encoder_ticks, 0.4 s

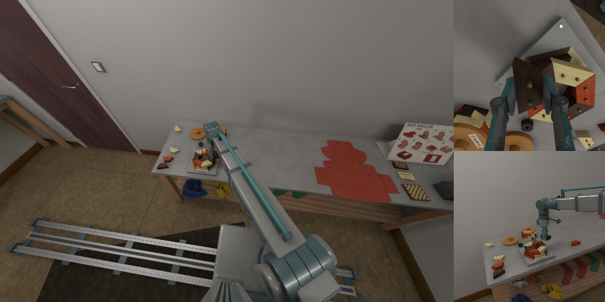R joints -32 84 84 84 0 -84 -15, 577 334 115, 0 -1 -100, -74 67 0, 32. Torso joints 552. Base. Camera 29 180 899, 60 8 -80, 14 -99 0
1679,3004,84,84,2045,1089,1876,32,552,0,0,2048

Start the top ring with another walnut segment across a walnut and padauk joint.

1669,3016,103,103,2048,1078,2082,0,552,0,0,2048
